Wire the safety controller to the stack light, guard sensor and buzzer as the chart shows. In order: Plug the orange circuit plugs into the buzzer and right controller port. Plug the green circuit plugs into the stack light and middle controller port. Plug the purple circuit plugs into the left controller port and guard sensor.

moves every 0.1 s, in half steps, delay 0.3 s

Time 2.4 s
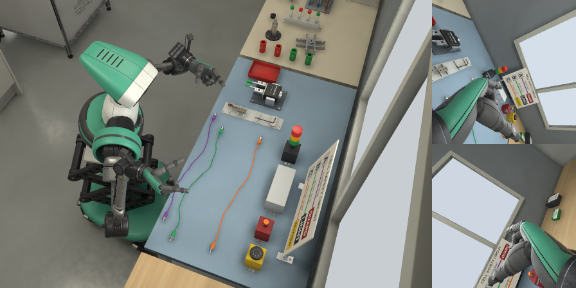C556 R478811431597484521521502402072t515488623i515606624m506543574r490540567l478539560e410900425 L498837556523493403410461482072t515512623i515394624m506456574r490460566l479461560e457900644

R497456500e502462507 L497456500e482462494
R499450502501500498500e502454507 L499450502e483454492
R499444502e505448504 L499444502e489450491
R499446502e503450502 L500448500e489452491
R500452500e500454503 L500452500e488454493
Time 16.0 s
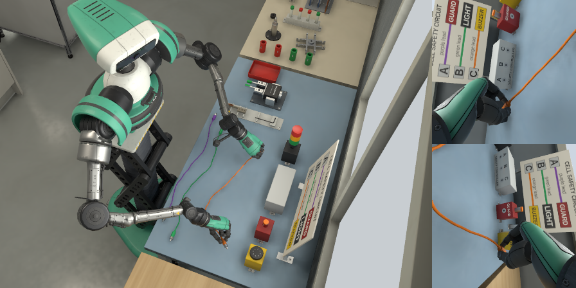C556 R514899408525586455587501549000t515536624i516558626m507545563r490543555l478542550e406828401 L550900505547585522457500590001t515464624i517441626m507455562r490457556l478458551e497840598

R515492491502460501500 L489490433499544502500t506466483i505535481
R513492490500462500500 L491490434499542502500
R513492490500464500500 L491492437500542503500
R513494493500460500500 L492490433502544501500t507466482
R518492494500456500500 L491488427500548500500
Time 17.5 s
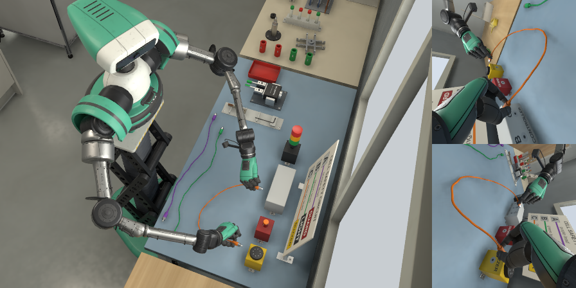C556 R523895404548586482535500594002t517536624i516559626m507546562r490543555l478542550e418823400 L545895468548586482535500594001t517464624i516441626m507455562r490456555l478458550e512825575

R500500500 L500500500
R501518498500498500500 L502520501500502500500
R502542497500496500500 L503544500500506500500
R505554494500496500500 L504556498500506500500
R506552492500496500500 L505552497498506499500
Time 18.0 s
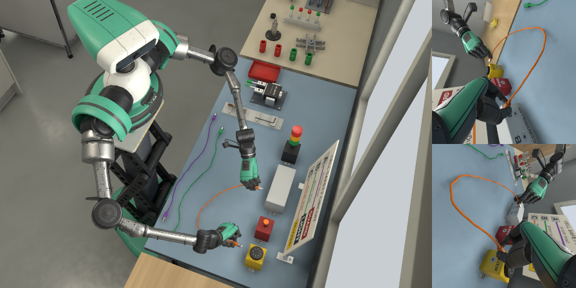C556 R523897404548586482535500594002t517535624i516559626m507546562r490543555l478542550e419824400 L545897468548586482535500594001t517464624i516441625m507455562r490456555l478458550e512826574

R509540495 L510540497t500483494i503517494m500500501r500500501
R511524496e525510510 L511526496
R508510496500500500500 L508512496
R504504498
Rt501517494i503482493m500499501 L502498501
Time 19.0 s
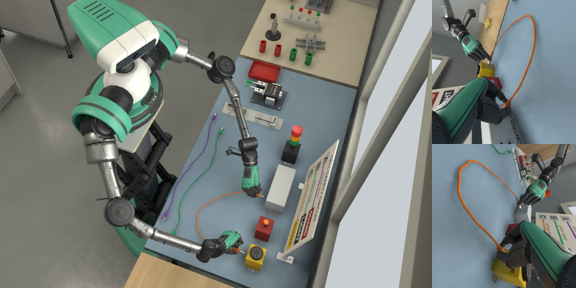C556 R526909402548586484532500595001t516535624i517559626m507545563r490543555l478542550e426831405 L547909466548585479539500592001t516464624i516441626m507455562r490456556l478458550e510830569

R514498496 L514500496t500484494i503518493
R515500494 L514500498
R513500493 L516502500
R512498494t501520492i503479491 L513500500t500483494i503519493
Rt501524490i504476489 L510500500500500500500t501479492i504523491
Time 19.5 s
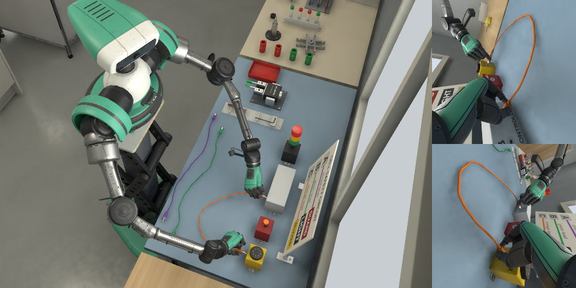C556 R528909401548586484532500595001t517535624i517559626m507545563r490543555l478542550e429831407 L551910466548586479539500592001t516464624i516441626m507455562r490456556l478458550e509831566

Rt501527488i503472486 L508500499t501475489i505526488
Rt502531486i504469484 Lt502472488i506529486
R505502497t504534483i507467482 Lt502469485i506532483
Rt504535482i506466481 Lt502466483i507535481
Rt504533483 Lt503466483
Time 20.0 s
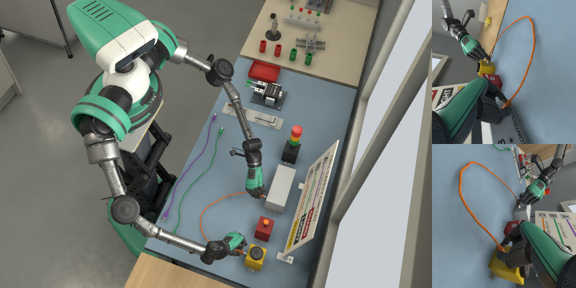C556 R529909400548586484532500595000t516536624i517558626m507545563r490543555l478542550e431831408 L551910466547586479540500592001t516464624i516441626m507455562r490456556l478458550e509832565

hold
R508502496 L512500497
R512502494 L518500496
R518502494 L521500496
R522502492 L524500496
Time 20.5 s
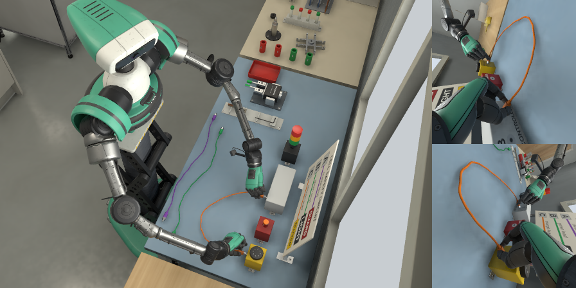C556 R529909400548586484532500595000t516537624i516558625m507545563r490543555l478542550e431832408 L552910466547586479539500592000t516463624i516441626m507455562r490456556l478458550e509832565

R523502490 L527500495
R524500489 L528500494
R521500489 L528502494
hold
R512500494 L516502500
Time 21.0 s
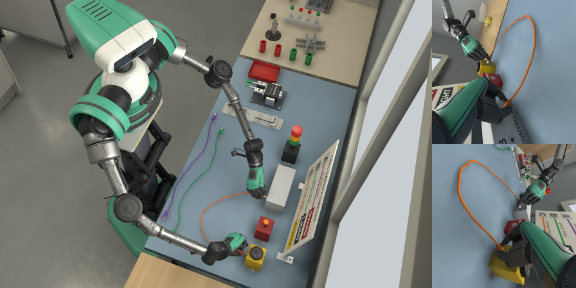C556 R531909400548586484531500595000t518536624i517558626m507545563r490543555l478542550e434832410 L553910465547586479540501592000t518463624i517441626m507455562r490456556l478458550e508833563

R505500497 L508500499e506490505
R498498499 L502500501
R493496502 L496500502
R493496502 L496500502
hold
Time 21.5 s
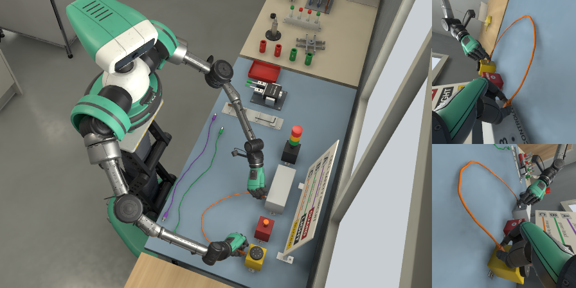C556 R530909400548586484532500595000t517536624i516558626m507545563r490543555l478542550e432832408 L553910465547586479539500592000t517463624i516441626m507455562r490456556l478458550e509831564

Lt504471487i506530485r500500499
Lt503479492i504523490m500500499
L499498502t502485494i503518493
Lt502484494
Rt503522491i504477490 Lt501490497i502511497
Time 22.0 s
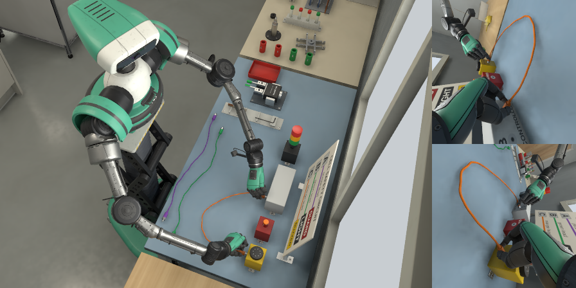C556 R530909400549586484532500595000t516536624i516558626m507545563r490543555l478542550e431832408 L553910465547586479539501592001t516464624i516441626m507455562r490456555l478458550e509831565

R500498500t500504499i500496499 L500500500t500498500i500502500
Rt500499500i500501500 L503500500t500501500i500499500
R501498498t500499500i500501500 Lt500502500i500498500
Rt500499500i500501500 Lt500502499i500498499
Rt500498499i500501499 Lt500503499i499498499
Rt500494499i500504499m500499503r500498502l500499502 Lt500504500i499496499m500502503r500501502l500501501
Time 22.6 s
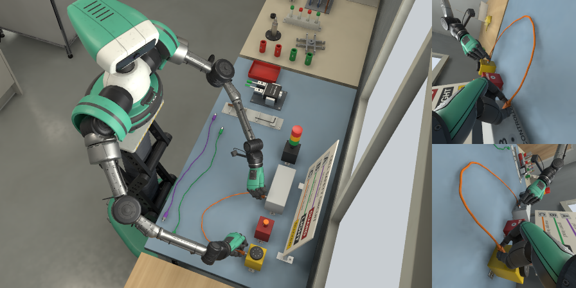C556 R530908400548586484532500595004t515534624i516561626m507545563r490543555l478542550e431832408 L553910465548586479539500592004t516466624i516439626m507455562r490456555l478458550e509831564

Rt500496500i500505499m500500504r500499503l500499503 Li500498500m500501507r500502506l501502505
Ri499503500m500497505r500498507l501498506 Lm500502506r500502504l500502504
Ri499500500m499499506l501499503 Lm499500507r500502506l501501505
R496494502t500498500i500501500m499500504r500499503 L496492502t500502500i500499500r500501505l501501504
R488478506m500501504r500500502l500500502 L489478504m500499504r500501505l501501504
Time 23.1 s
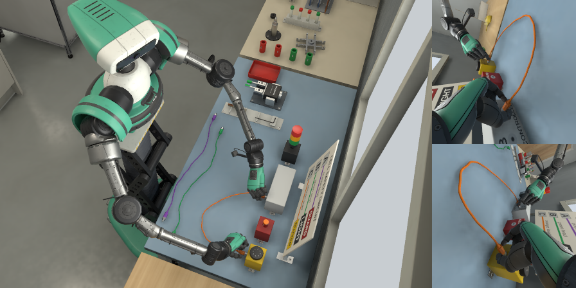C556 R530908400548586484532500595010t515529624i516566625m507543567r490541559l478540554e431832408 L553910465547586479539500592009t516470624i515435625m507457567r490458560l478460554e509831564

R474462507500502500500t500495500i500504500m500501503r500500502 L479460511t500505500i500496500m500500502r500500502l500500502
R456444514500508500500r500500502 L463444521500494500500m500500502r500500501l500500501
R440442521500520500500m500500502r500500502l500500502e416444454 L455442538502486501500i500497500m500500502
R433454526500534500500r500500502 L452456554502474501500
R435472528500542500500m500500501 L459472565500464500500
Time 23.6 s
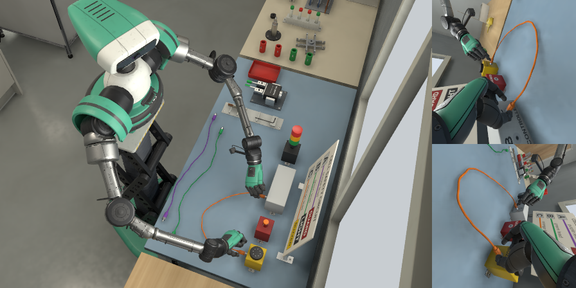C556 R524899402548586481536500593017t515524624i515569625m506544573r490540564l478540558e422827402 L547901468548585481537500593016t515475624i516432625m506457573r490460566l479461559e512826571

R443484527502538501500 L467484571498460499500t500501500
R455488521503534500500t500499500i500501500l501499501 L471488572500458500500i500499500
R461492517503532500500 L474490566500460500500
R464494517500532500500 L474492561500464500500
R461494517500532500500 L473492560500464500500
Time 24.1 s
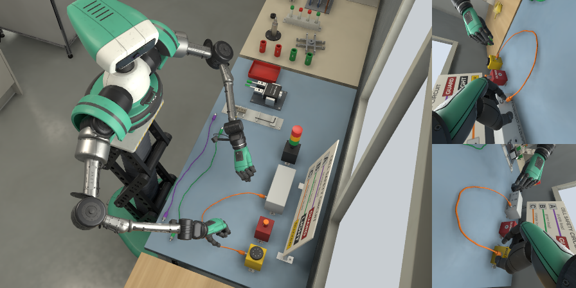C556 R510893407540586467563501578018t515524624i515570625m506543574r490540566l478539559e404813396 L538895485552586495509500600018t515476624i516430625m506457574r490460566l479461559e506830592

R456492517500536500500 L471492566500460500500
R448492518500542500500e459502506 L469494575502456501500t500501500
R443494521500548500500 L466498582502454501500
R441498523501552498500 L463500586501452498500
R441502523500552497500 L462506590503448500500
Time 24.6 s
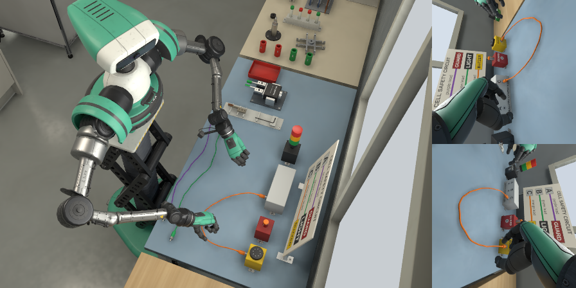C556 R498892412528586457583501555019t515523624i515571625m506543574r490540566l479539560e394811396 L531892503550586513473501596018t515477624i516430625m506457574r490460566l479461559e497834604

R439508523500552500500 L462512590502448501500e472502529
R439516523500552500500 L462518590502448501500
R439522523499552502500 L462526590503448500500
R436530523499552502500 L461532591503448500500
R436534523499552502500 L461536591502450501500
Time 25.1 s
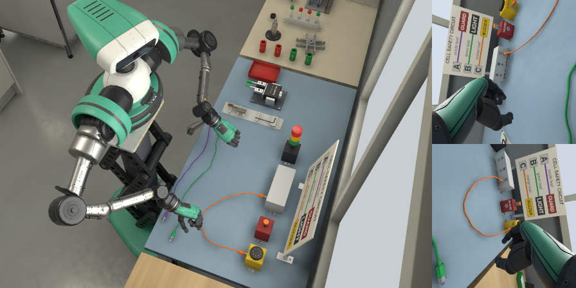C556 R481894418507586449599499512019t515523624i515571625m506543574r490540566l479539560e390813398 L521894527539586533433501575019t515477624i516430625m506457574r490460566l479461559e489835614

R440534521499546502500 L464536584502454501500
R450530519500540503500 L470532570503460502500
R467520512500526503500 L480522548503472502500
R486510504500512503500 L493510522
hold
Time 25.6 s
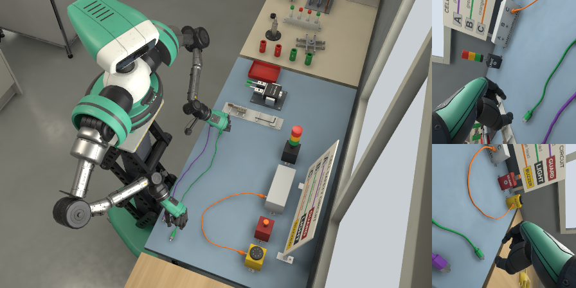C556 R464901424485586451595499470019t515523624i515571625m506543574r490540566l479539560e390826402 L512902549521586546408501540019t515477624i516430625m506457574r490460566l479461559e481836620

hold
R502506501 L498506499
R504532498t500502500i500498500 L494532501i500501500
R507556495t501511498i501489498m500500498r500500498l500501498 L492558501t500492499i500508498m500500499r500500499l500500499e497518488
R507558495t500503500i500496500m500501500r500500499l500501500 L493560502t500499500i500502500m499500500r500500501l500500501
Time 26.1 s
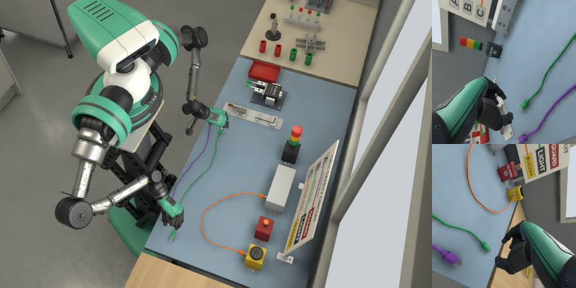C556 R462904425482586452594500465019t515523624i515571625m506543574r490540566l479539560e390828403 L510904552518586548406500535019t515477624i516430625m506457574r490460566l479461559e480836620

R504548498t501510498i501491498m500500499r500500499l500500499 L497548500t500497500i500504500r500500501
R501536498t499497501i499503501m500500501r500500501l500500501 L497536500t501486496i502514496m500500498r500500498l500499499
R500528500 L500526500t500499500i500501500m501500500r499500500l501500500
R500516500l500500501 L500514500t500495499i500505499m500500499r500500499l500500499
L499506502t500507502i498490502m500500501r500500501l500500501
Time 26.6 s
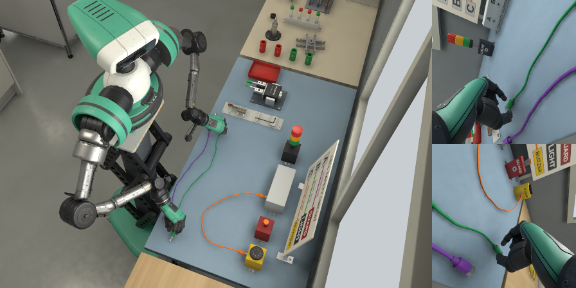C556 R463916423481586452594500465006t516532623i516562624m506544573r490540565l479539559e391835407 L509916552518586548406500535007t515470623i516438624m506457574r490460566l478461559e479840617

Li499493502
Rt500503500i500498500 Lt500502502i499497502
Rt500505500i500496500 L500502500t500497501i500503501
Lt500495500i500505500
Rt501504500i501495500 Lt501494500i501508500
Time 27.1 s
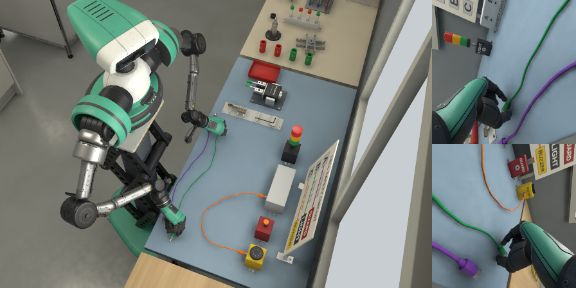C556 R463918423482586452594500465012t514528624i515565625m506544574r490540566l478539560e392836407 L509918552518586548406500535011t515472624i515435626m506457574r490460566l478461560e479841617

Rt501504500i501494500 Lt501495500i501508499
Ri501494500 Lt500496500i501509499
Rt500504500i501493499 Lt500499499i501506498
Rt500499500i501494499 Lt501486495i503518494m500500499r500500499l501500499
Rt501512496i503484495m500500499r500500499l501500499 Lt504473488i506530486m500500497r500500497l501500497
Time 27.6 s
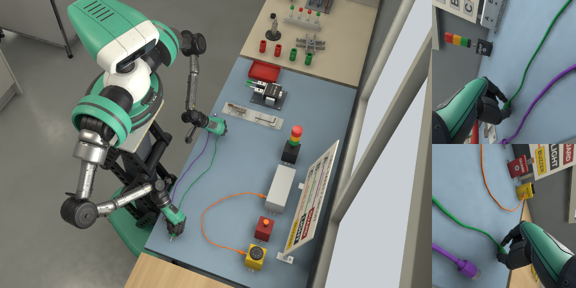C556 R464918423482586452594500465003t515534624i515562626m506544574r490540566l478539560e392836407 L509918552519586548406501535003t515466625i515440627m506457574r490460566l478461560e479841617

Rt503526489i505472487m500500497r500500497l501500497 Lt505464482i508537479
Rt504535482i507465480 Lm500500497r500500497l501500497
Rm500500497r500500497l501500497 Lt505467483m500500497r500500497
Rt505534483m500500497r500500497 Lm500500497l500500498
Ri507465481m500500497r500500497l500500498 Lm500500497r500500497l500500498
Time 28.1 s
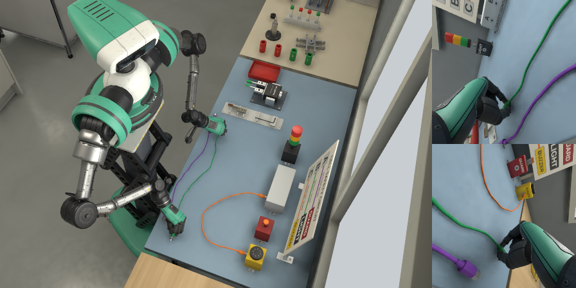C556 R464918423482586452594500465000t515536624i516558626m506544572r490540564l479539557e392836407 L509918552519586548406501535000t515464624i516442626m506457571r490460563l479461557e479841617

Rm500500497r500500497l500500498
R499500502 L499502502m500500497r500499497l500499498
R502486504500496500500m500500497r500501497l500501498 L502490501502504501500
R509468507500492500500 L506472499500506500500m500500497l500499498
R519448512500490500500t505527488i506471486m500500497r500501498l500501498 L511450496500510500500t505470486i507534482r499499498
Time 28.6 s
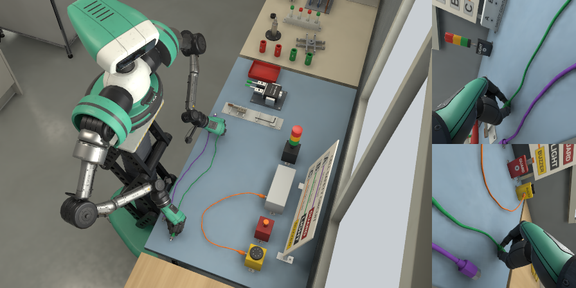C556 R464918423482586452594500465000t515536624i516559626m507544567r490540560l479539554e392836407 L509918552518586548406500535000t515464623i516442626m507456567r490460559l479460553e479841617

R526436515500488500500t503519493i504479492m500500497r499501498l500501498e511478483 L516438492500512500500t503477491i505527488m500499498l500499498
R534430522500482500500t503515495i503483494 L526432490500518500500t502485495i503519493m500499498
R539432525499478502500m500501498r500501499l500501499 L533432488502526501500r500498499l500499499
R546446532500474500500i500482493r500502499 L544442483500536500500
R554462538500472500500 L552460480500544500500t503481493i504520492
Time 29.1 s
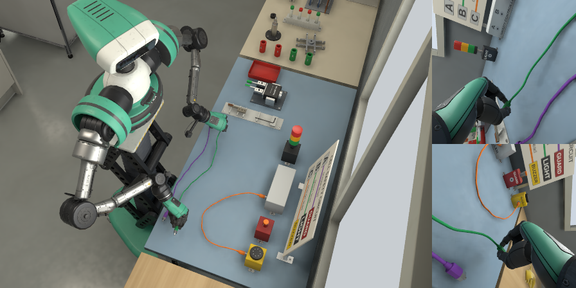C556 R470903428488586450597500477001t515536624i518559626m507544563r490542556l478541551e393831404 L514903550525586545412500547001t515465624i516442626m507455563r490458556l478458551e481835621

R562478544500466500500 L557478479500546500500t503478491i504523490
R571490549498462499500 L557492479500544500500t504474489i505527487
R578498554498458499500t503519493i503482493m500500501 L556498481499544502500t505472487i503530484
R582498557501454498500t503522491i504478491 L556498481499544502500t506469485i504533482
R587498558501452498500t504526489i505475488 L555500482499542502500t507465482i507535480
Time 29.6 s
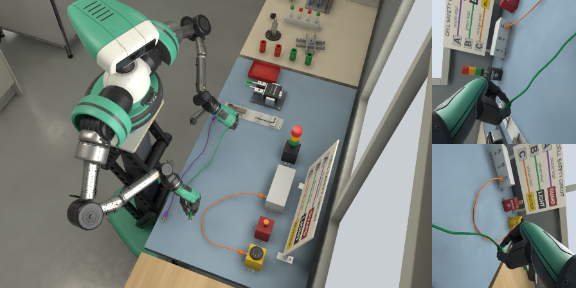C556 R487896439503585448600500507002t515535624i516558626m507545562r490543555l478542551e400835405 L528896544540585533437500577001t514465624i517442626m507455562r490457555l478458550e484823626

R587498558500452500500t504529487i506472486e561512513 L554500484500542500500
R587500558500452500500t505531485i507469484e566508514 L553500481500544500500
R588498559501452498500t505535482i507466481e566504514 L553500481499544502500t507466483
R588500559501452498500 L555502482499542502500
R585498557501454498500 L555500482499542502500e536478480
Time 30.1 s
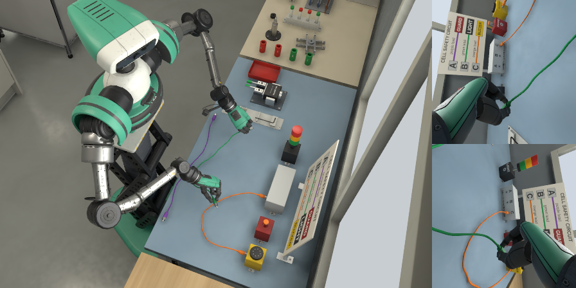C556 R509896453522585453590501544001t516536624i516558626m507545563r490543555l478542551e415840409 L542896539549585518468499595000t514464624i516443626m507455562r490457555l478458550e486818627

R572498547501460498500 L546498483497536500500e539474477
R560500540502466501500 L540496485498530499500e537472476
R554502535502468501500 L533498488500528500500e541466471
R551500532501470498500 L533498490500524500500e535472472
R546500529501474498500 L533498493500522500500t508466483e523492477
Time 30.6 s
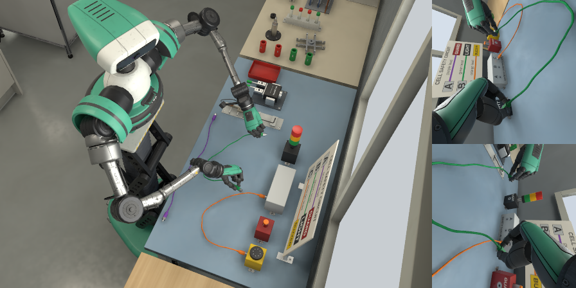C556 R531895467538586465567501574000t516536624i516558626m507545563r490543555l478542551e433839414 L554896534551586499502500600000t514464624i516443626m507455562r490457555l478458550e495812622

R543498529500476500500 L527498491502522501500t508471487i506530485
R543502529500476500500 L526500490500524500500t507479492i504522491m500499499r500499499
R548500533500474500500 L530498488500524500500t505483494i503517493
R551500532502472501500 L533498488500526500500t503479492i504520491m500500501
R537498521502480501500 L520498490500518500500t500483494i503517493m500500501
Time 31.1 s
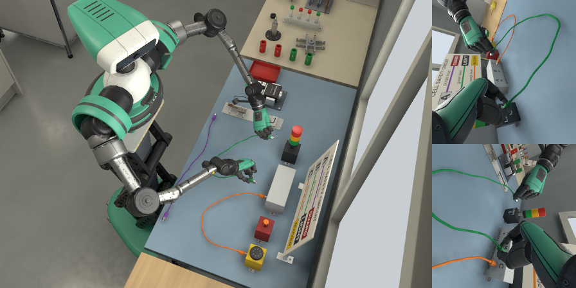C556 R544895475546585475547500588000t516536624i516558626m507545563r490543555l478542551e447833418 L563896531550586489523500597001t517465624i516442626m507455562r490457555l478458550e501811616

R515498507500492500500 L507500495t500480492i502521491r500500501
Rt505532484i506468483
Rt504524490i505475489m500500499 Lt500483494i503517493
Rt503517494i503483493 L499498502
Rt502516494i503484494
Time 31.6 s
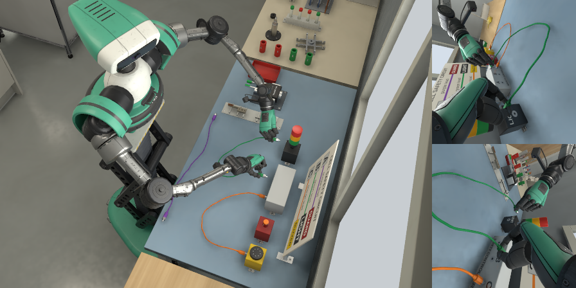C556 R552895480548586482535500594000t516536624i516558626m507545563r490543555l478542551e455829423 L567896528548586482535500594002t518465624i516442626m507455562r490456556l478458550e502815612

hold
L500500500
R500512500 L500510500500504500500
R501534498 L500530500500510503500
R505554497 L503548500500514503500
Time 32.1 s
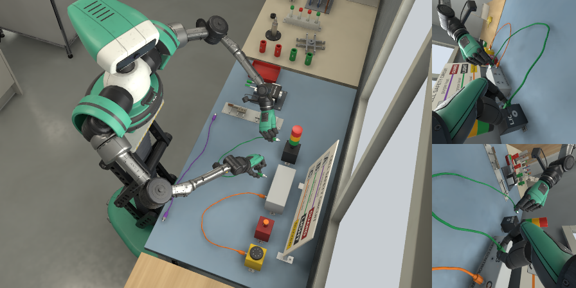C556 R552895480548586482535500594001t516536624i516559626m507545562r490543555l478542551e455830423 L567896529548586482535500594002t517465624i516442626m507454562r490456556l478458550e502815612

R508558496 L508554499500514503500
R511550496 L511546499502512501500
R512534494m500500501 L511532496
R511518496 L508518496500502500500t500483494
L504506498
